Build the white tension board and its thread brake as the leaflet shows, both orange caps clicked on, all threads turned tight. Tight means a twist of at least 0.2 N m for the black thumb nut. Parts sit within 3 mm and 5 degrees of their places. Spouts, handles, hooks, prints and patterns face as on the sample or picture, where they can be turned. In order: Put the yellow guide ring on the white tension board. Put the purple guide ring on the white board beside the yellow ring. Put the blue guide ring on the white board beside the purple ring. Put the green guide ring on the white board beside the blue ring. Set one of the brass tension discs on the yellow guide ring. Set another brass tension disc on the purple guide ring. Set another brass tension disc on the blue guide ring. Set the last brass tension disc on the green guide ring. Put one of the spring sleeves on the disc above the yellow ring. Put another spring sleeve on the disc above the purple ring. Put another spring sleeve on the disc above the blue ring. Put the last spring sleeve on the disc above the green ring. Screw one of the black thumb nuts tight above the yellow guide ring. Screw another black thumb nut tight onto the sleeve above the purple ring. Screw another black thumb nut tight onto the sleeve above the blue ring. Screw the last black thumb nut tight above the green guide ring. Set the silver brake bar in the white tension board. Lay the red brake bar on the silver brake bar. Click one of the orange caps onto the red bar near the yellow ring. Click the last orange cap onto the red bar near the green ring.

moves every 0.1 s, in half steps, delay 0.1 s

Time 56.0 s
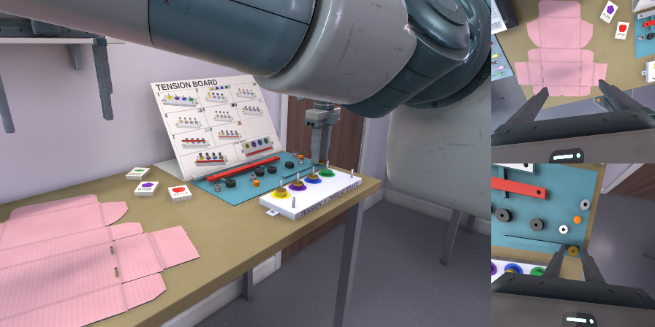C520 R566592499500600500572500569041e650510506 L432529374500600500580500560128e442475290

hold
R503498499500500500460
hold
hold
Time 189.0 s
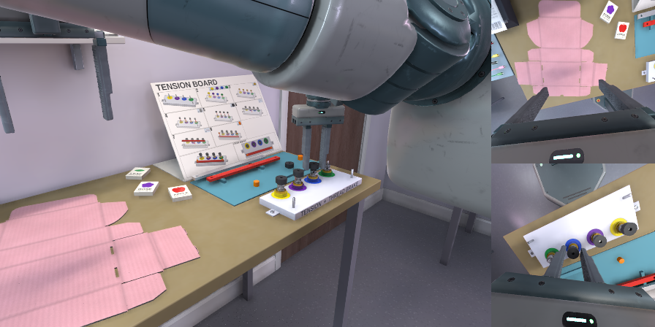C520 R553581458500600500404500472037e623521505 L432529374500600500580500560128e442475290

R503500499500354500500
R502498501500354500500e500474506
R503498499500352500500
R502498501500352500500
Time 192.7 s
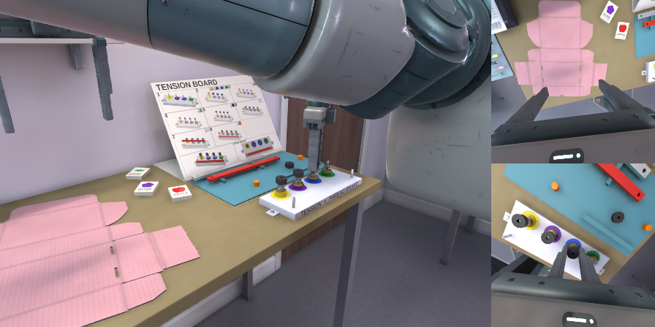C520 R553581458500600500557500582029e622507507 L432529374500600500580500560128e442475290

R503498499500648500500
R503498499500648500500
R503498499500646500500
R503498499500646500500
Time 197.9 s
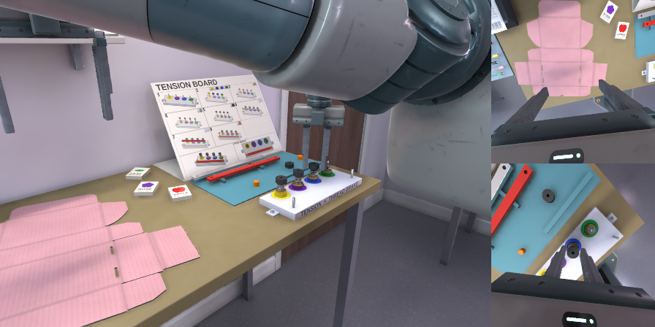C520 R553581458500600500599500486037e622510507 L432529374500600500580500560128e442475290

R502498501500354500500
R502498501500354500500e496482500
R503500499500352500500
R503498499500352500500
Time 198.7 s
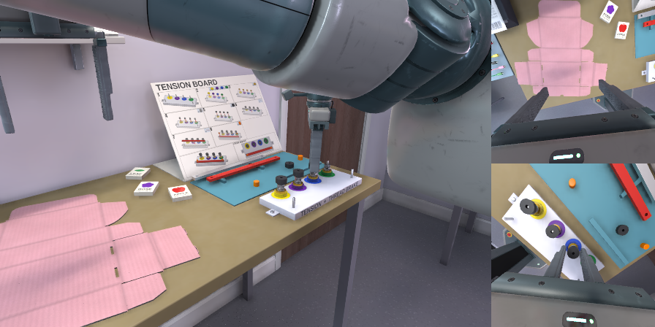C520 R553581458500600500493500600037e621504507 L432529374500600500580500560128e442475290

R504498501500422500500
hold
R502498501
R503498499500498500464
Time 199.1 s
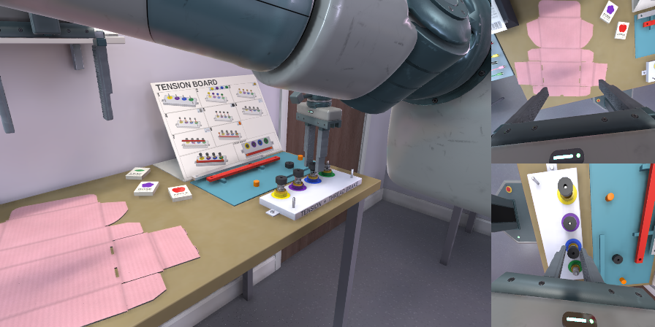C520 R553581458500600500451500587037e621503507 L432529374500600500580500560128e442475290

hold
hold
hold
R503498499500526500500e496500499
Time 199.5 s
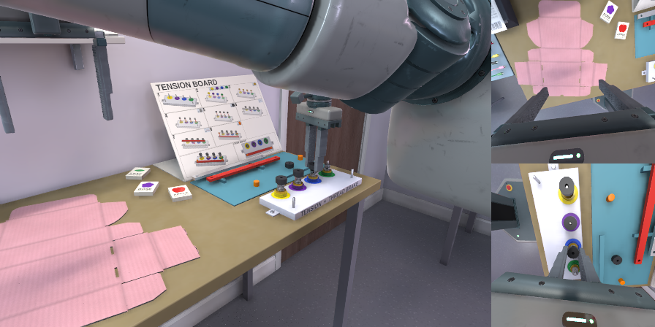C520 R553581458500600500451500587027e621503507 L432529374500600500580500560128e442475290

R503500499500570500500
R503500499500612500500
R503500499500636500500e502510501
R503500499500644500500
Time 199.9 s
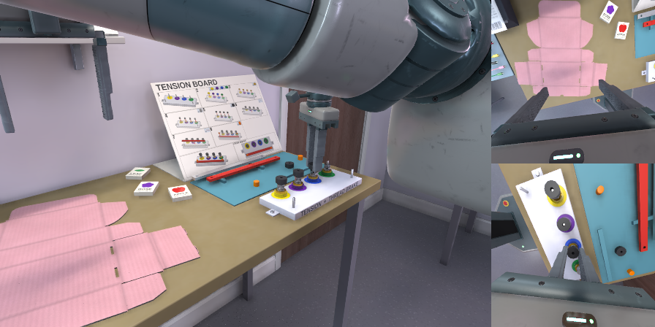C520 R553581458500600500479500598027e621504507 L432529374500600500580500560128e442474290

R503500499500646500500
R503500499500646500500
R503500499500646500500
R503500499500648500500
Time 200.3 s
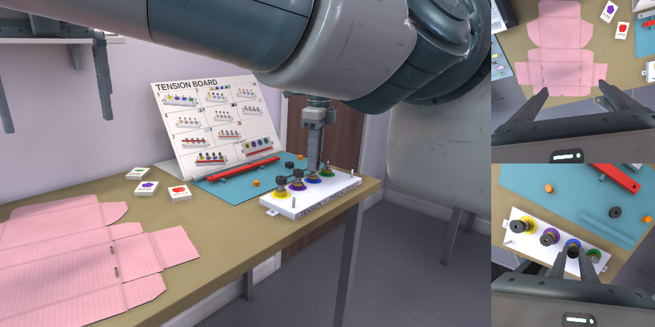C520 R553581458500600500557500582027e622506507 L432529374500600500580500560128e442475290

R503500499500648500500e499518497
R503500499500648500500
R503500499500646500500
R503500499500646500500
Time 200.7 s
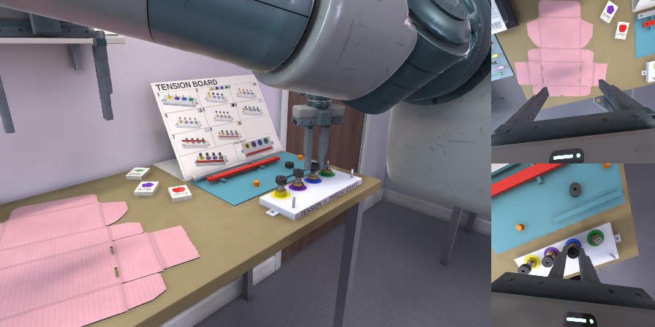C520 R553581458500600500600500502027e622510507 L432529374500600500580500560128e442475290

R503500499500646500500e501518498
R503500499500648500500
R503500499500648500500
R503500499500648500500e501518498
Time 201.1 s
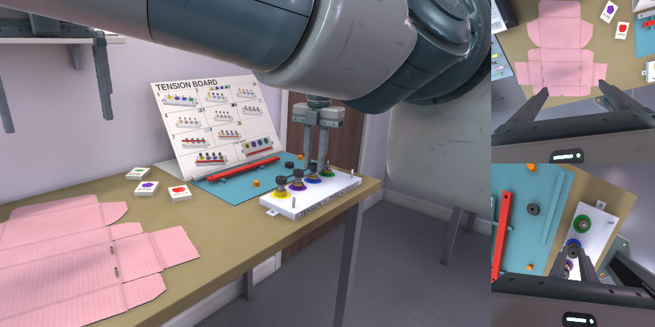C520 R553581458500600500569500427027e622513506 L432529374500600500580500560128e442475290

R503500499500646500500
R503500499500646500500
R503500499500646500500
R503500499500648500500
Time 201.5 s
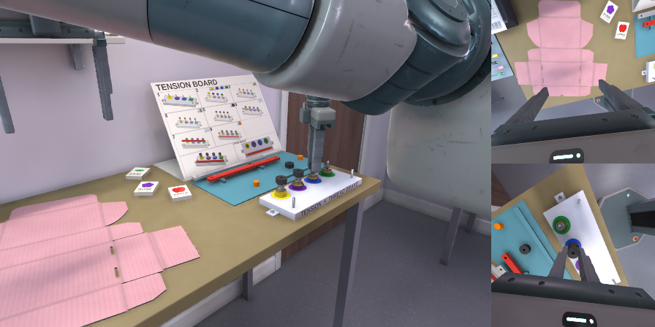C520 R553581458500600500492500400027e623516506 L432529374500600500580500560128e442475290

R503500499500648500500e501520496
R503500499500648500500
R503500499500646500500
R503500499500646500500
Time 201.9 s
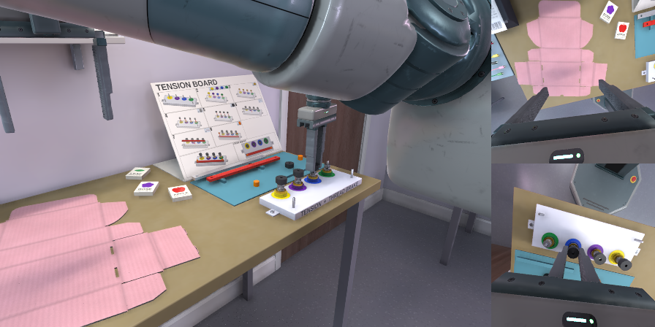C520 R553581458500600500420500439027e623520505 L432529374500600500580500560128e442475290

R503500499500646500500e500520496
R503500499500646500500
R503500499500646500500
R503500499500622500500
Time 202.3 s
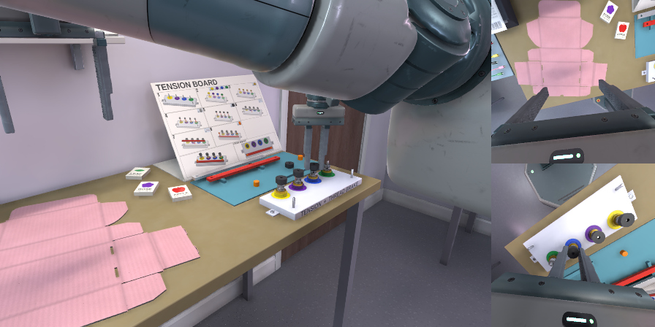C520 R553581458500600500400500507027e623522505 L432529374500600500580500560128e442475290

R503500499500578500500
R503500499500536500500
hold
hold
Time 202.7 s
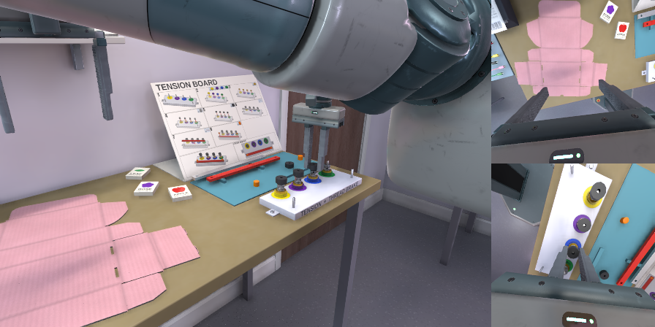C520 R553581458500600500418500558027e623525504 L432529374500600500580500560128e442475290

hold
R503500499500500500510
R503500499500500500509
hold
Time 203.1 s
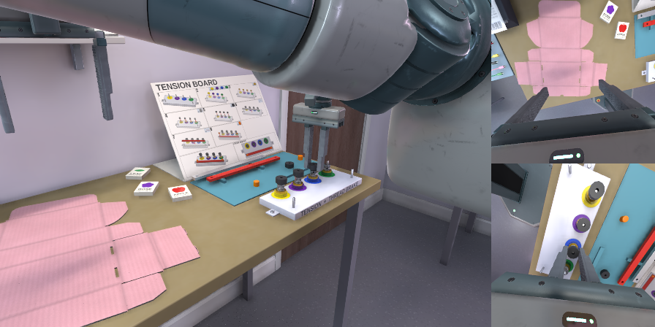C520 R553581458500600500419500559036e623525504 L432529374500600500580500560128e442475290

hold
R503498499500492500500
R503498499500454500500
R503498499500408500500e499482504
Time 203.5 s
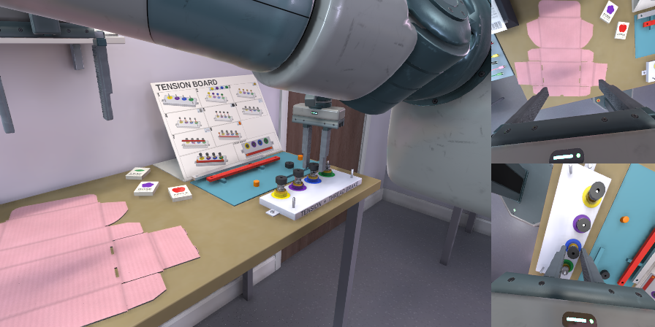C520 R553582458500600500418500557036e623525504 L432529374500600500580500560128e442475290

R502498501500374500500
R502498501500358500500
R502498501500354500500
R503498499500354500500e498474506
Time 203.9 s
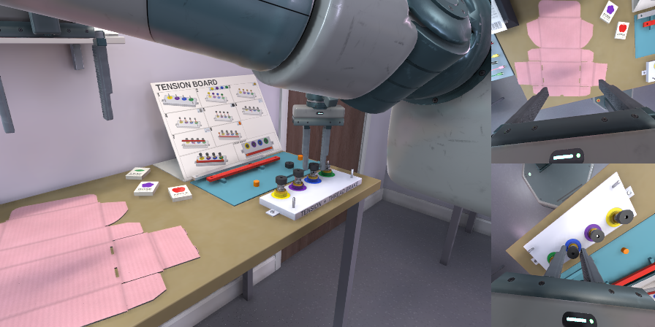C520 R553582458500600500400500492036e623522505 L432529374500600500580500560128e442474290

R503498499500354500500
R503498499500354500500
R503498499500352500500
R502498501499352502500
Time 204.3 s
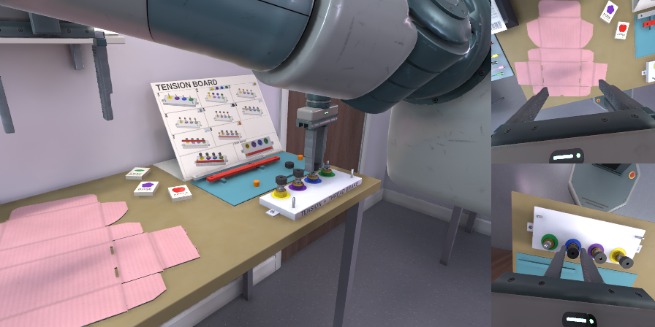C520 R553582458500600500439501421036e623518506 L432529374500600500580500560128e442474290

R503498499500352500500e499480504
R504498500500354500500
R503498499500354500500
R503498499500354500500e499476504
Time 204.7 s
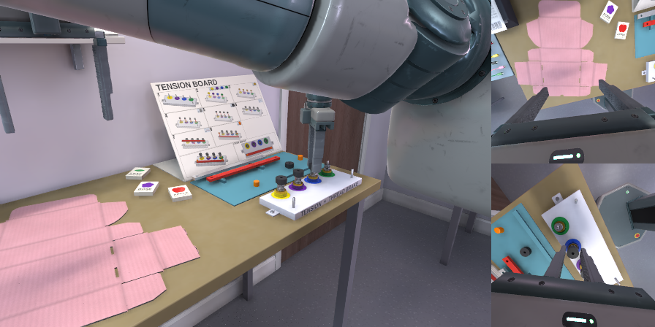C520 R553581458500600500528500404036e622515506 L432529374500600500580500560128e442475290

R502500501500354500500
R502498501500354500500
R503498499500352500500
R503498499500352500500
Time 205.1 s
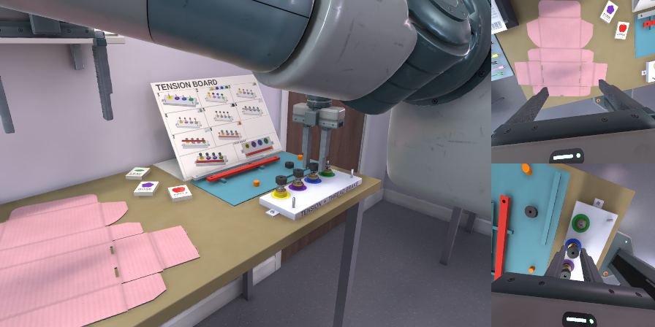C520 R553582458500600500585500447036e622512507 L432529374500600500580500560128e442475290

R503498499500352500500e496482500
R503500499500354500500
R502498501500354500500
R502498501500354500500
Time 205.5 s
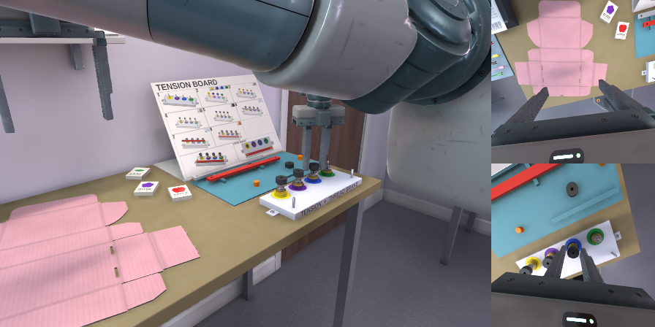C520 R553582458500600500596500528036e622509507 L432529374500600500580500560128e442475290

R502498501500354500500e494480500
R503498499500354500500
R503498499500352500500
R503498499500352500500
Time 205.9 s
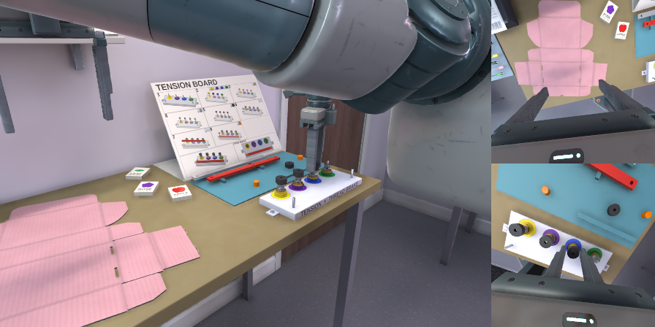C520 R553581458500600500535500594036e622505507 L432529374500600500580500560128e442475290

R503498499500352500500e494484500
R503500499502362501500
R503500499502400501500
hold
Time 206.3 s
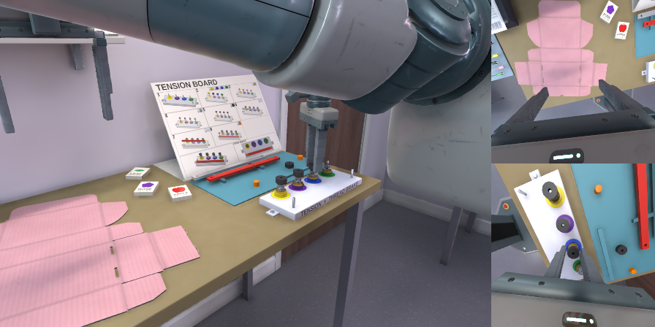C520 R553582458500600500465500594036e621503507 L432529374500600500580500560128e442475290

R502498501500480500500
R502498501500496500464
hold
R503498499500500500500
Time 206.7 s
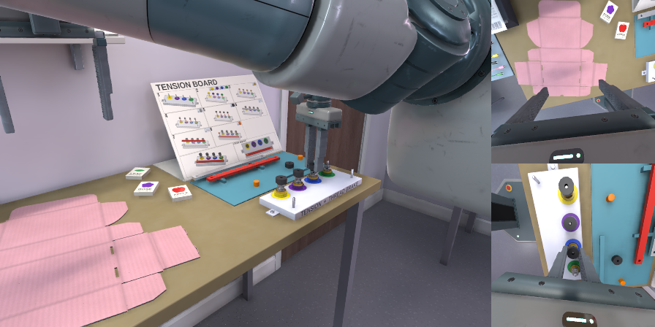C520 R553582458500600500451500587028e621503507 L432529374500600500580500560128e442475290

hold
R503498499500508500500
R503498499500544500500
R503498499500588500500e500506500
R503498499500622500500
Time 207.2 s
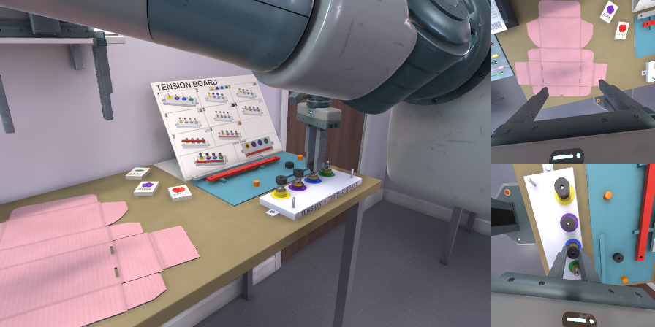C520 R553582458500600500469500595028e621504507 L432529374500600500580500560128e442475290

R504498500500638500500
R503498499500642500500
R503498499500642500500e502512501
R503498499500642500500
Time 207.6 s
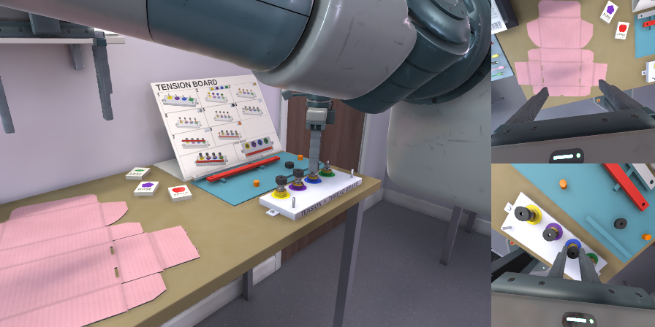C520 R553582458500600500546500589028e622506507 L432529374500600500580500560128e442475290

R503498499500642500500
R503498499500644500500
R503498497500644500500
R503498497500642500500
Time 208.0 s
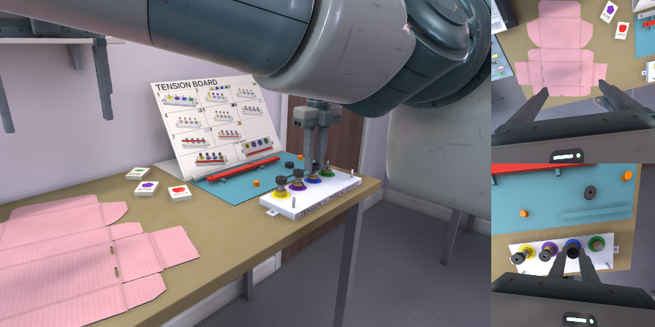C520 R553582458500600500596500528028e622509507 L432529374500600500580500560128e442475290

R503498497500642500500
R503498497500642500500e501512498
R503498499500642500500
R503498499500642500500
